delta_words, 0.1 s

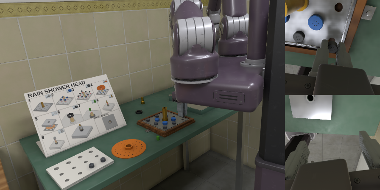R 387 195 1276, -1 100 0, 61 0 79, 94. L 163 458 1057, 0 100 -1, 79 0 62, 18. Base. Camera 510, -3 31 95, 100 10 0

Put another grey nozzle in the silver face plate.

R right 0 tipaway 0 L down 12 tipaway 0 close 18 B500500500
